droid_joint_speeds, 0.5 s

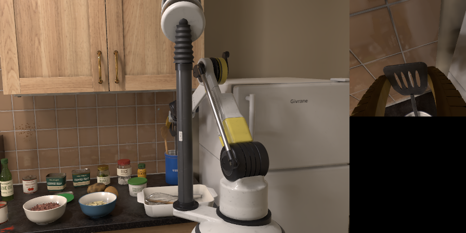R joints -52 42 121 -22 35 -152, 602 643 285, 68 51 -53, 59 -81 -3, 74. Torso joints 230. Camera -989 -427 625, 82 55 -15, 56 -83 -2

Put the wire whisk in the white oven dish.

[0.00, 0.00, 0.00, 0.00, 0.00, 0.00, 0.20, 0.000]
